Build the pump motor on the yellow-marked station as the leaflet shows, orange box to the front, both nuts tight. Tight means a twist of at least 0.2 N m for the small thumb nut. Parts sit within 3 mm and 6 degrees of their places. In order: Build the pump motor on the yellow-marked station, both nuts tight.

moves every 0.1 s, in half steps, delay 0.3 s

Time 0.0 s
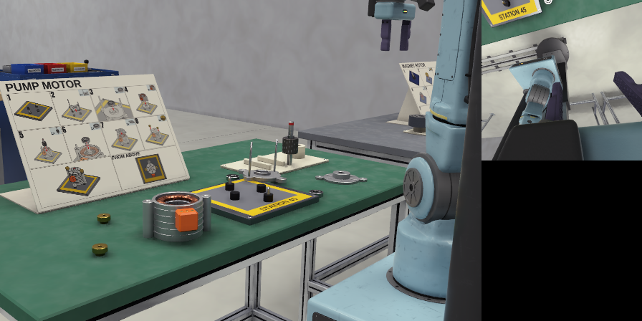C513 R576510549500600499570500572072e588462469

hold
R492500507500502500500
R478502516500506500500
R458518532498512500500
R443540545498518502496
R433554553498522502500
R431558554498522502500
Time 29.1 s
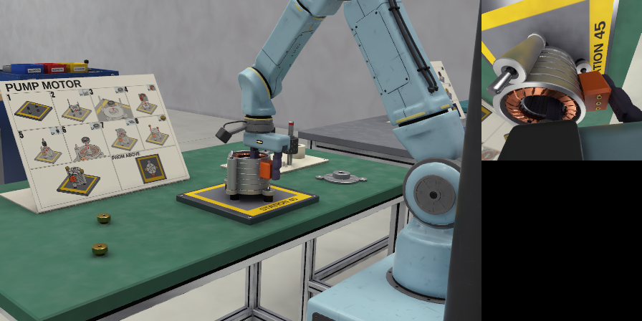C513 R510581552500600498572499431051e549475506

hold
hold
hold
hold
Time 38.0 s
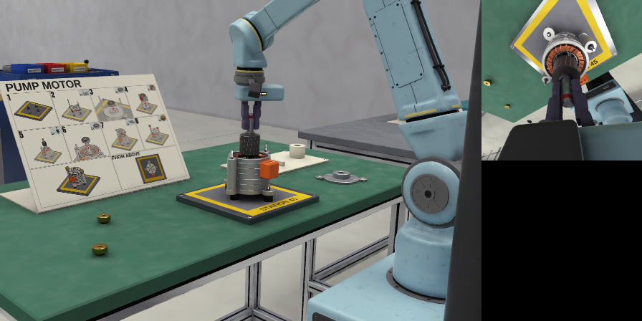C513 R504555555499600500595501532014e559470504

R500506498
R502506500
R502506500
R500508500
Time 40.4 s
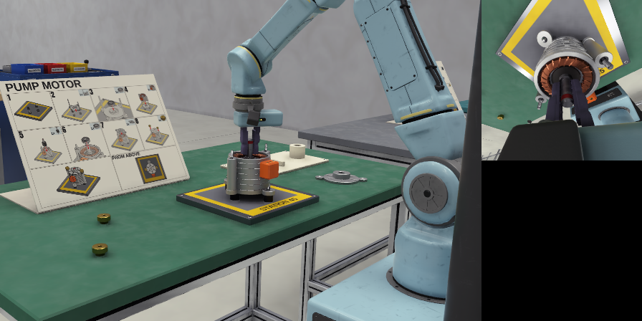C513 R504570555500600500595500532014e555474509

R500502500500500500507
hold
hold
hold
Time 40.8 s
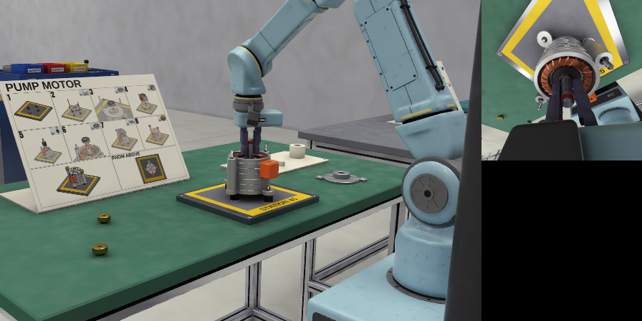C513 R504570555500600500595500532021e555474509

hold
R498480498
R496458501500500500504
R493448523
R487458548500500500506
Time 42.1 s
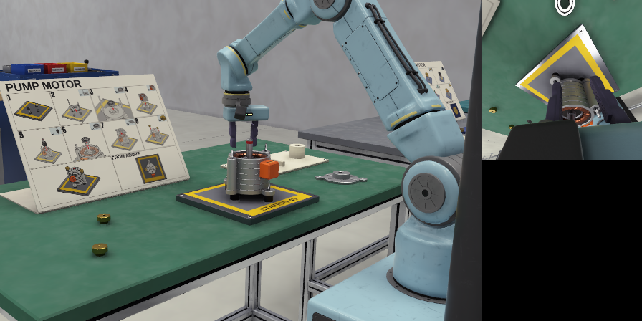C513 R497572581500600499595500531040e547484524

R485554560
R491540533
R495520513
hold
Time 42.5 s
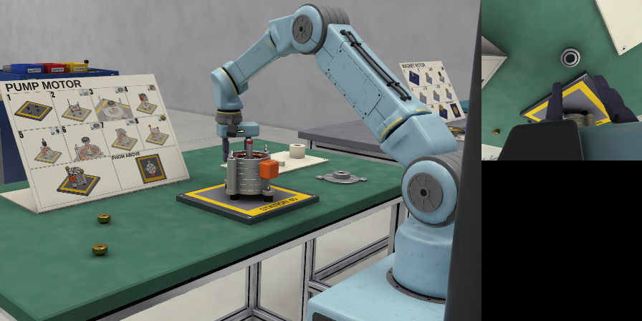C513 R493586599500600499595500531045e540500539

hold
hold
R500516500
R498532498498500500497
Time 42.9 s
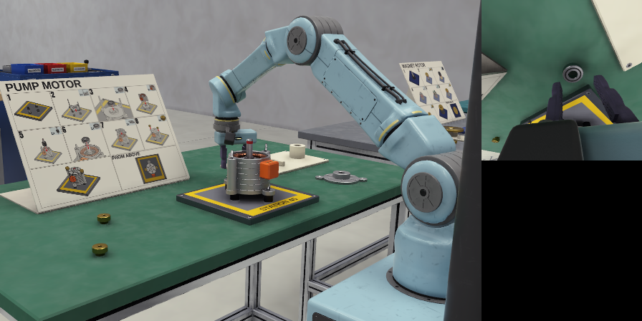C513 R492589602500600500595500531045e538506543

R500534498
R502524500500500500497
R504514501
hold
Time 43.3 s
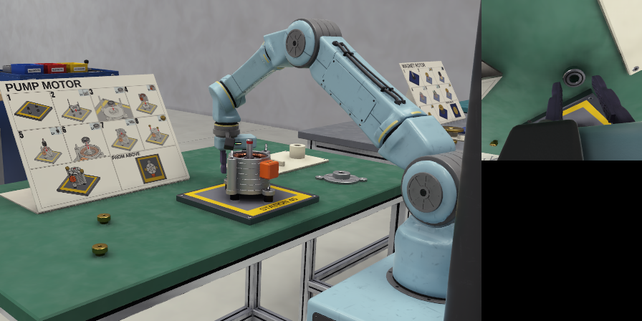C513 R492594602500600499595500531042e537507543

hold
R500498500500500500461
hold
hold
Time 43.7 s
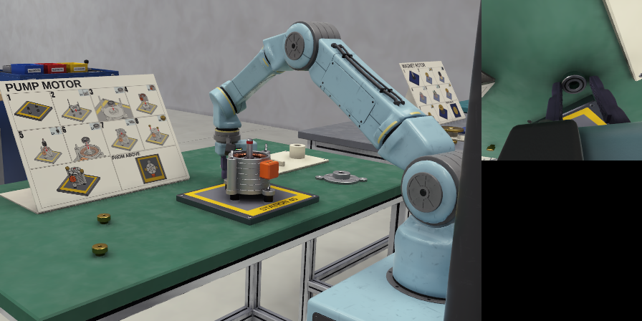C513 R492596602500600499595500531039e537509544

hold
hold
hold
R501480494
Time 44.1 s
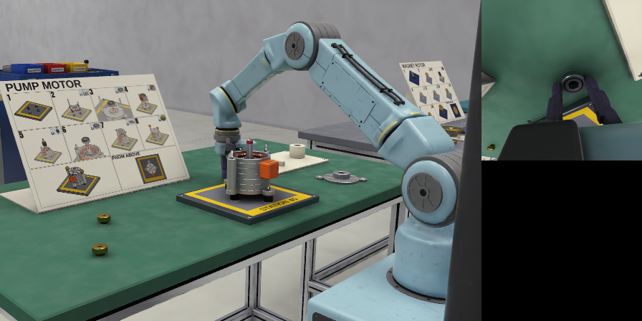C513 R492596602500600499595500531033e537509544

R503458484
R508438463
R513430441
R516428426
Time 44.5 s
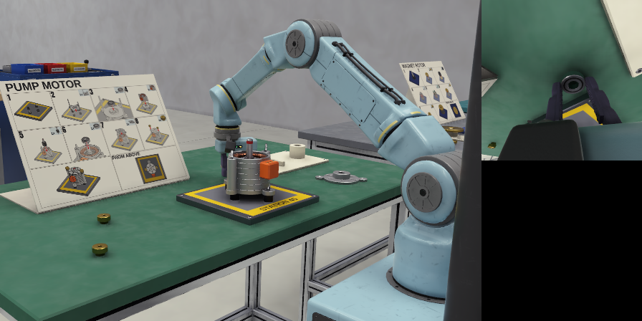C513 R492593601500600499595500531033e537507544

R516430419
R516434419
R516434418
R516434419
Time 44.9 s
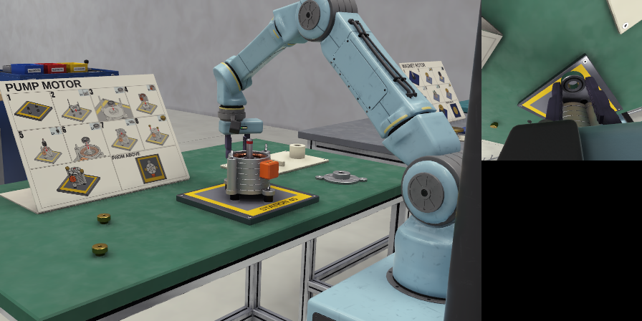C513 R495578588500600500595500531033e542494533

R516436419
R516438416
R515448421
R510480443
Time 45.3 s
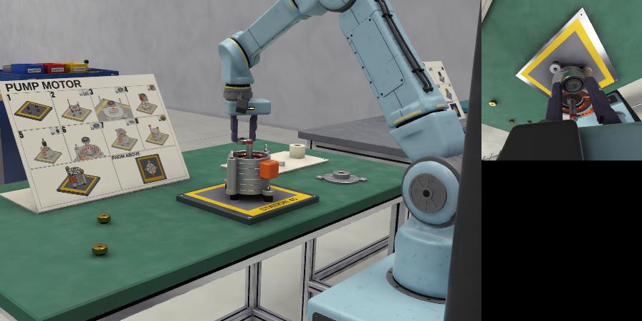C513 R499564570500600500595500531033e549480518

R506508464
R501514486
R501504496
hold
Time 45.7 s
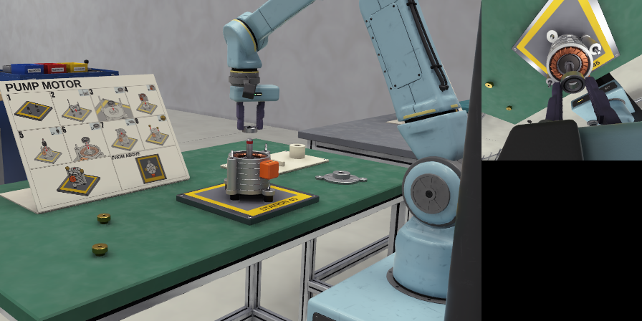C513 R502556555500600500595500531033e556472505

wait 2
R500504500
R500510500500502500500
R500512500
R500510500
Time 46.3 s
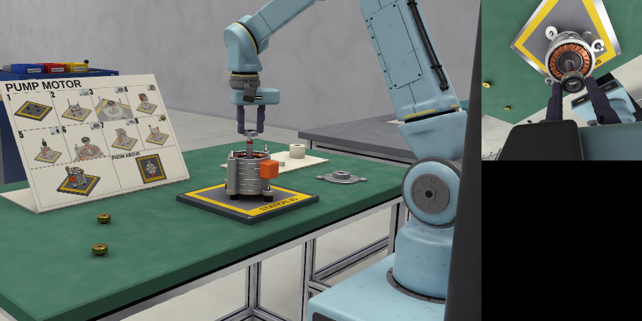C513 R502557554501600500595500531033e557471505

R500510500
R500510500
R500512500
R500512500
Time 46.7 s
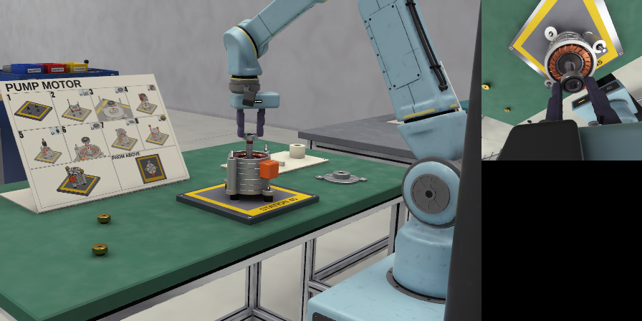C513 R502560554501600500595500531033e556472505

R500510500
R500510500
R500512500
R500512498
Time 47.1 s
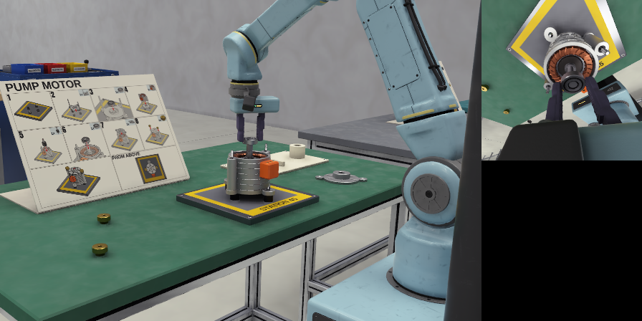C513 R502562554500600500595500531033e555472506

R500510498
R500510500
R500512500
R500510500
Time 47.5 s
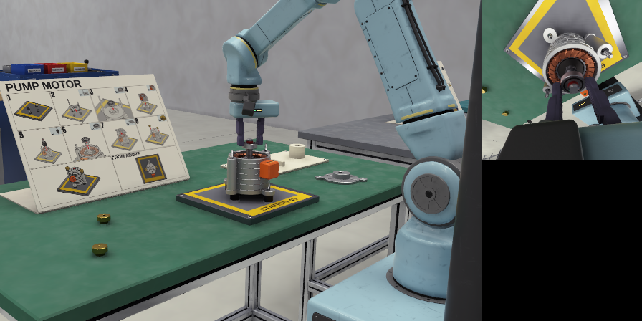C513 R502565554501600500595500531033e554473507

R500510500
R500512500
R500512498
R500510498
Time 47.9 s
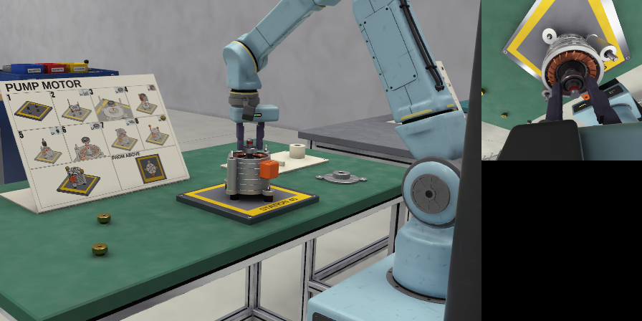C513 R502567554501600500595500531033e554473507

R500508500
R500504500
hold
hold
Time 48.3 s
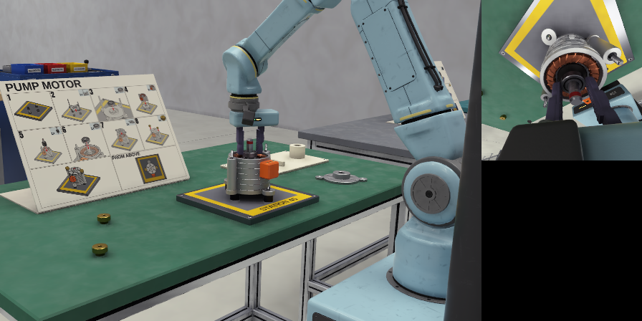C513 R502570554501600500595500531033e553474508

R500500500
hold
hold
hold
R500500500500500500510
R500500500500500500508
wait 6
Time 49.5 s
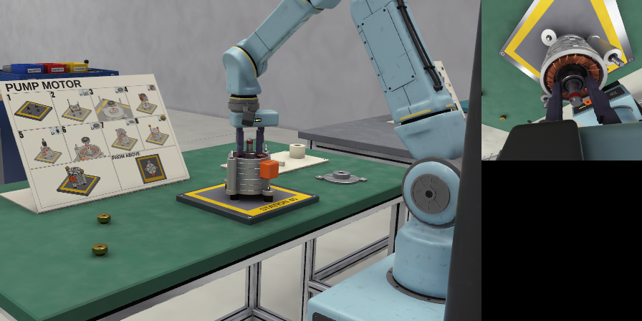C513 R502570554501600500595500531035e553474508

hold
hold
R498480500
R498458500
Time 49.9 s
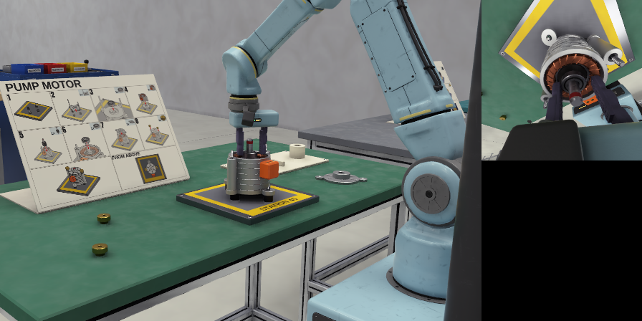C513 R502570554501600500595500531041e553474508

R503432503
R515418514500500502503
R542450534
R566496555500502500505
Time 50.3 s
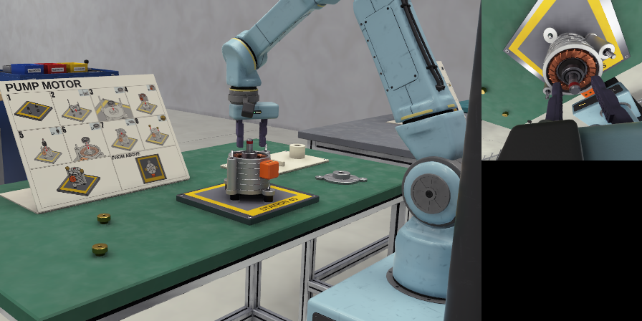C513 R502563554501600500595499531041e554473507

R576526566
R578538564
R576542564
R576542564500502498504
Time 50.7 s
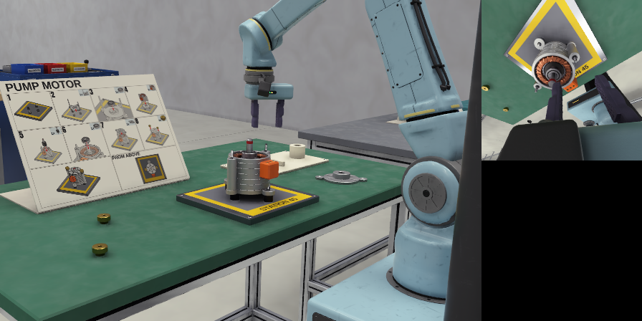C513 R512556563500600500595500530047e560471506

R577542562
R577542562
R576542564500502500500
R576542564502502500504
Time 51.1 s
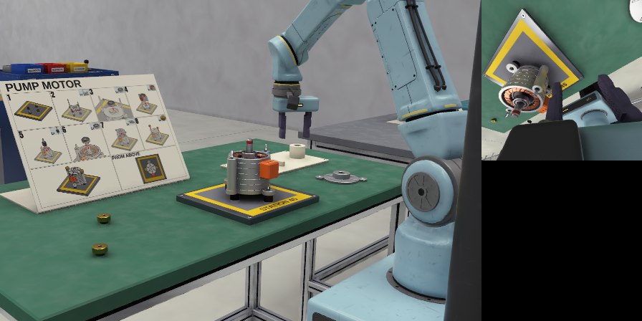C513 R529565577500600499596500529051e563473514

R576542564502502500500
R576542564
R571544561500502498503
R566544555
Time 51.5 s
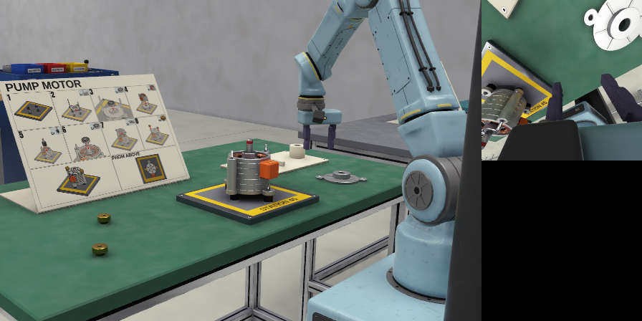C513 R545574591500600500596500528055e566477525

R550540542
R531532525
R512518509
hold
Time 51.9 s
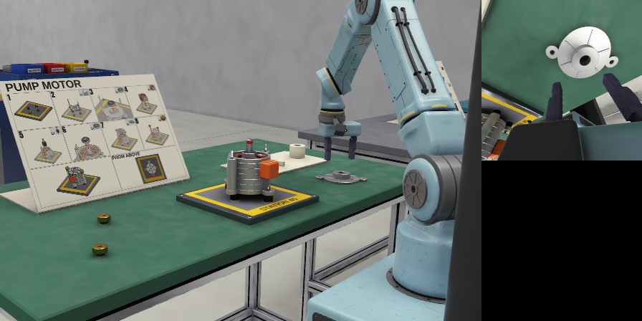C513 R561584604500600499596500527058e571485537

hold
hold
R495516503500502500500
R492534507500502500496
R495538505
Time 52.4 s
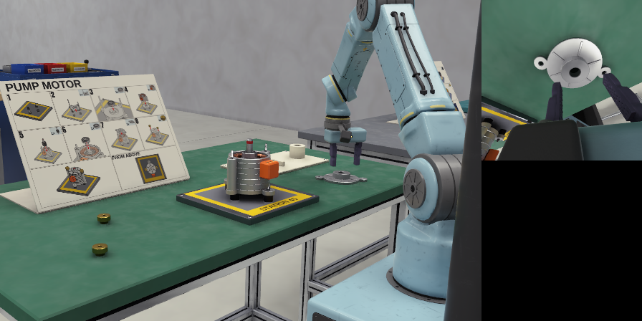C513 R563587606500600500596500527058e573488541

R500528502500500500495
R504516501
hold
hold
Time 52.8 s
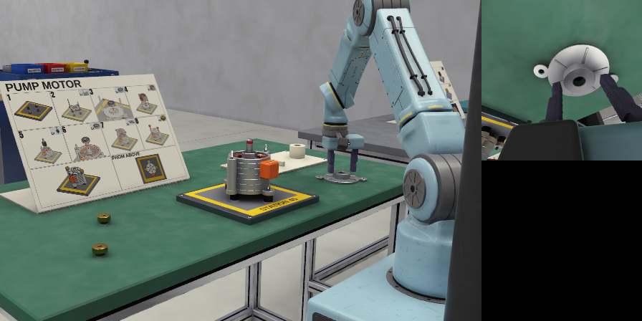C513 R562593607500600500596500526054e572491544

R500500500500500500460
R500500500500500500460
R500500500500500500460
R500500500500500500490
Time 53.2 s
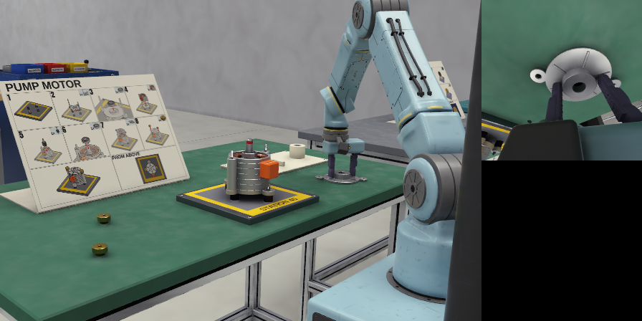C513 R563595607500600500596500526051e572492545

R500500500500500500490
R500500500500500500490
hold
hold
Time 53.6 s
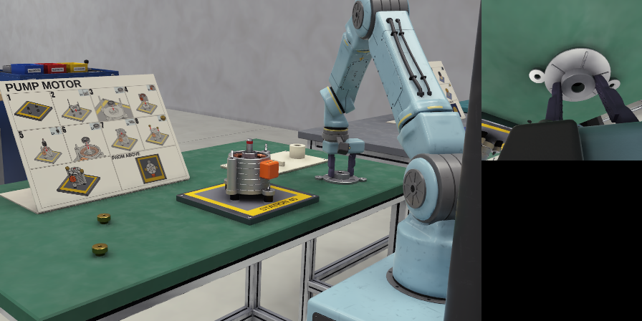C513 R563595607500600499596500526045e572492545

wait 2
R500478500
R498454498
R493424492500498500500
R483410484500492500500
R465416466500484500500
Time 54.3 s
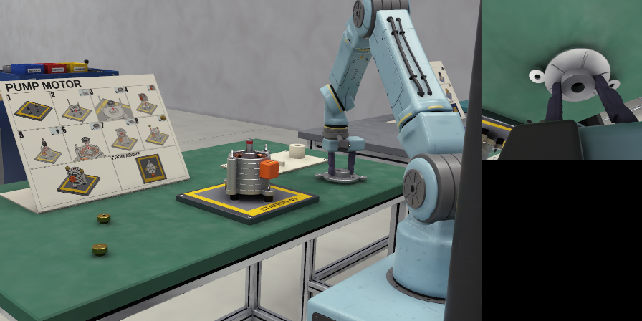C513 R563592607500600499597500526044e572491544

R446434449500476500500
R434450438500470500500
R427460433500468500500
R425468430500468500500
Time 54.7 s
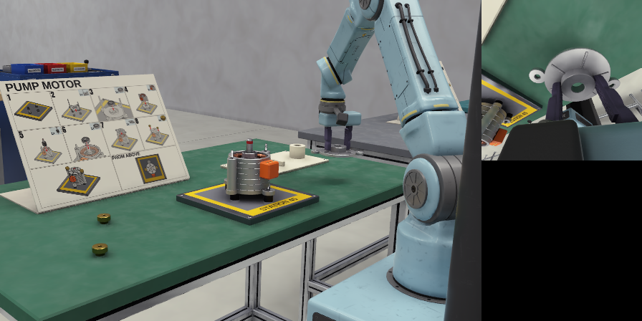C513 R557575601500600500594500534044e572483534

R425470430500468500500
R425468430500466500500
R423468430498466500500
R425468430498468500500
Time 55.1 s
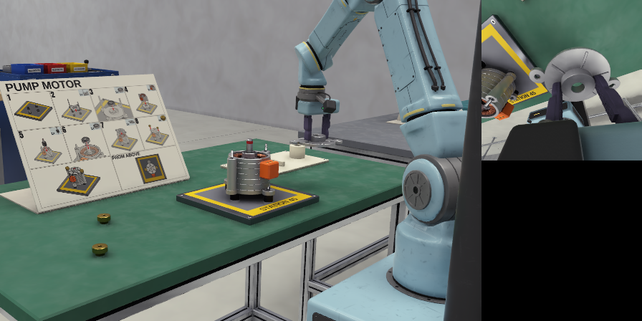C513 R541566586500600500583500556044e569475522

R427468431500468500500
R424468428500468500500
R425470430500468500500
R426476435500468500500
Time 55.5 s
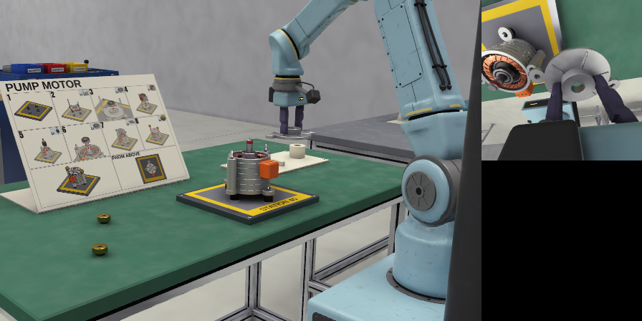C513 R525559571500600500566500575044e567471512

R432486436500470500500
R451506454500478500500
R477520476500490502500
R492518492500496502500
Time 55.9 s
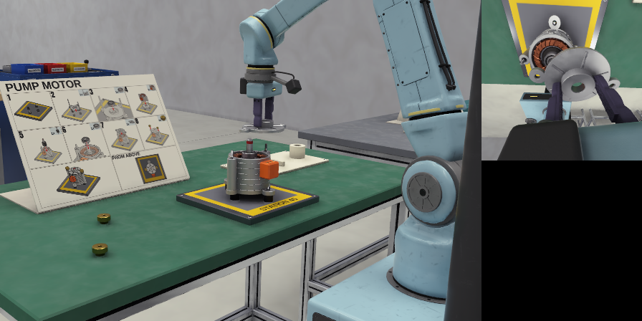C513 R508553556501600500546500589044e564470505

hold
hold
hold
hold
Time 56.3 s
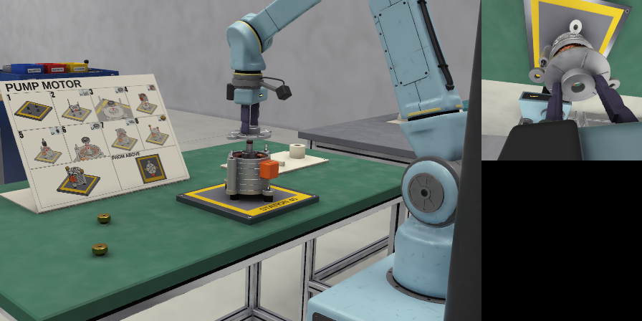C513 R503557551500600500538500592044e561470505

R500500500
R500504500
R500508500
R500510500500500498500
R500510500
R500510500
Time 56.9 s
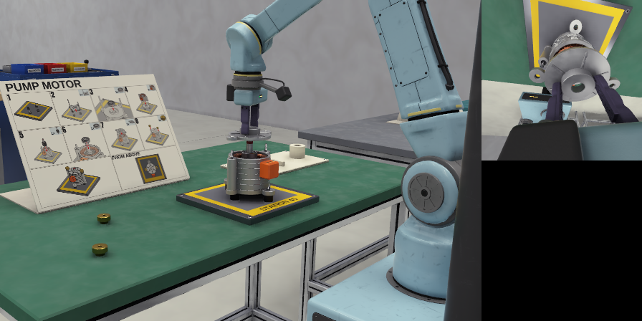C513 R503557551500600500538500592044e561470505

R500510500
R500510500
R500510500
R500510500
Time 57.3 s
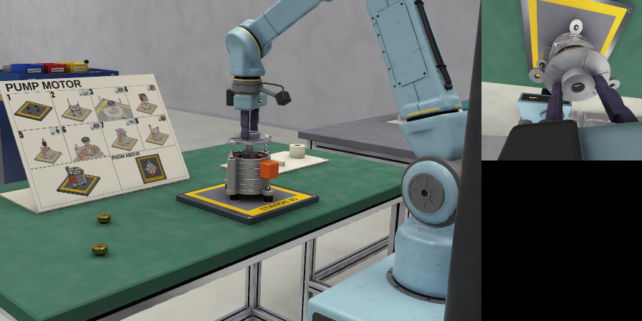C513 R503560551501600500538500592044e560471506

R500510500
R500510500
R500510500
R500510498
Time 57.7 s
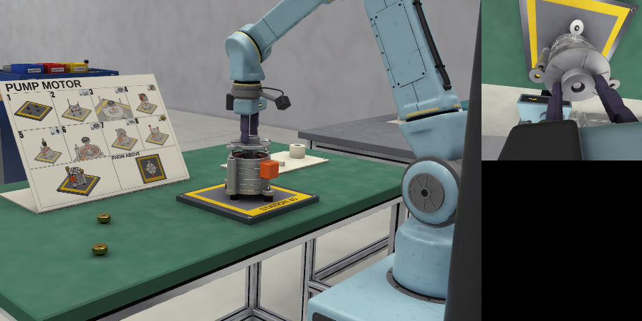C513 R503562551501600500538500592044e559471507

R500512500
R500510500
R500510500
R500510500
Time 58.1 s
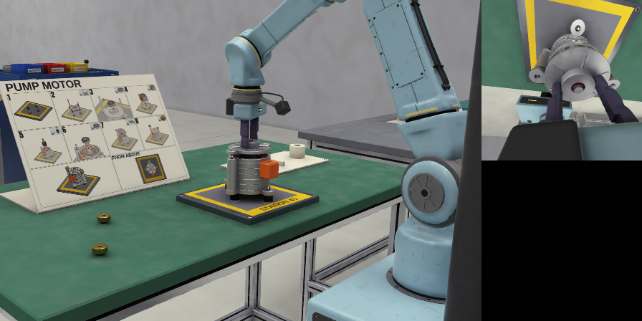C513 R503565551501600500538500592044e559472507

R500508500
R500506500
hold
hold
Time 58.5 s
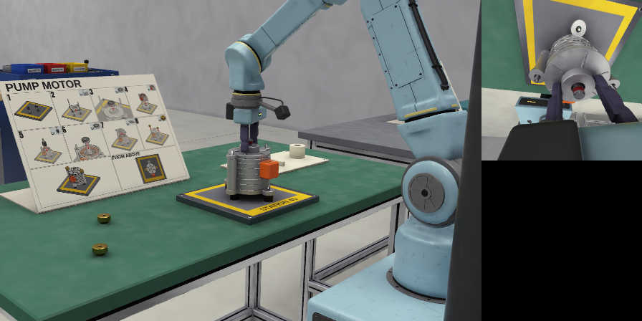C513 R503567551501600500538500592044e558472508

R500500500
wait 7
R500500500500500500510
R500500500500500500508
hold
hold
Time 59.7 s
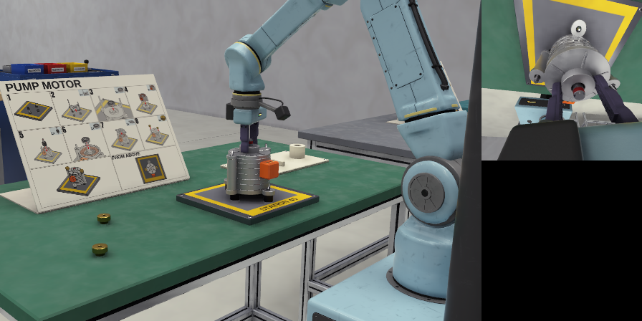C513 R503567551501600500538500592045e558472508

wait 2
R500482498
R495462495
R481446486
R462444477500498500497
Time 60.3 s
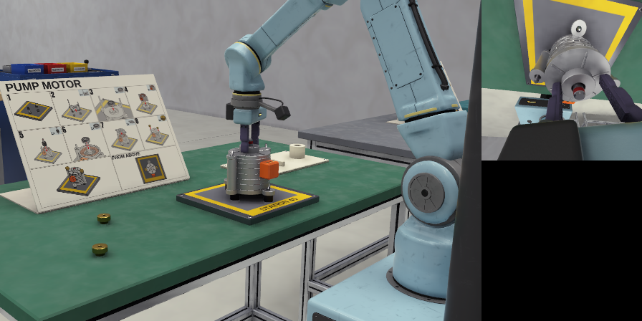C513 R503567551501600500538500592053e558472508

R439476468498496500500
R421514460498496500495
R411536456500496500500
R414540453
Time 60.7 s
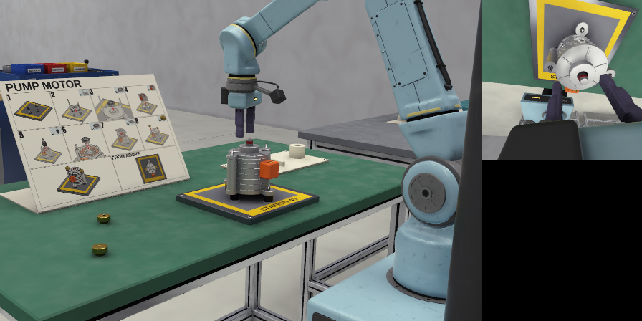C513 R499557548501600500538499593053e559471505

R418540455500496500500
R416540455500496500496
R414540454500496502500
R414538454500496502500
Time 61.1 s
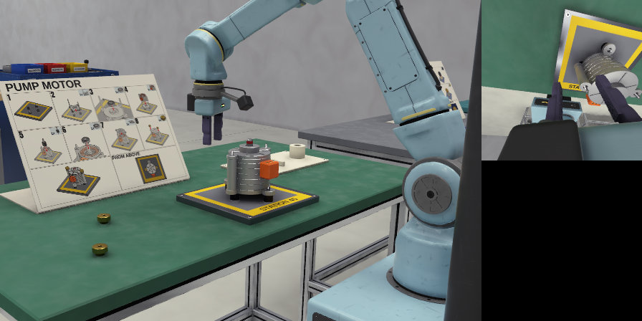C513 R481562538501600500535500594048e547476507

R417538457500496500500
R416540455500496500496
R416540453500496502500
R418538455502496502500
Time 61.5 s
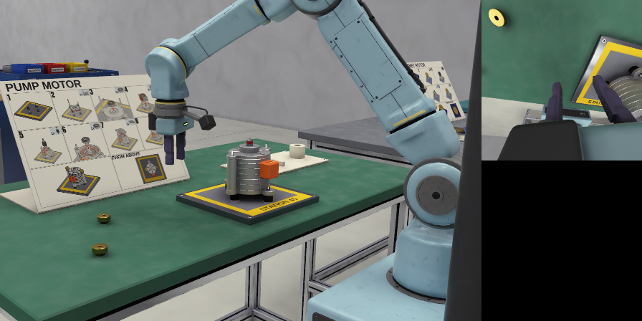C513 R462571528501600500532500595044e533484507

R419540458
R423542459500496500500
R443538469
R469530483500498502497
